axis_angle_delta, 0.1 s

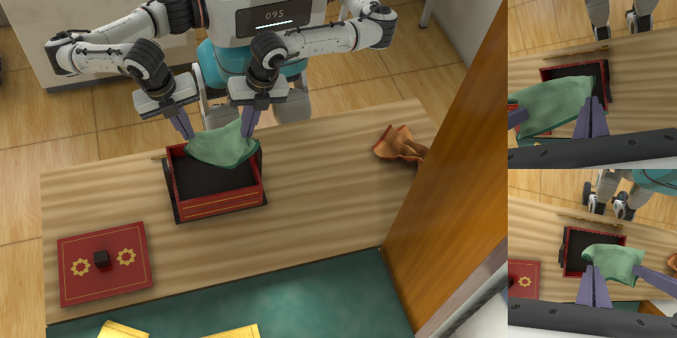R 404 -290 258, 0 23 -97, 3 97 23, 2. L 409 -150 222, -1 -18 -98, 3 98 -18, 2. Base. Camera 1152 -358 1227, -53 16 -84, 28 96 1

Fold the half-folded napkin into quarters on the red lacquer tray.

right position: 0.0 -0.9 -2.2; rotation: 0.24 0.65 -0.72 0.1; gripper: 0.0
left position: 0.0 -1.3 -5.1; rotation: -0.93 -0.35 -0.06 0.5; gripper: 0.0
base: 0.0 0.0 0.0
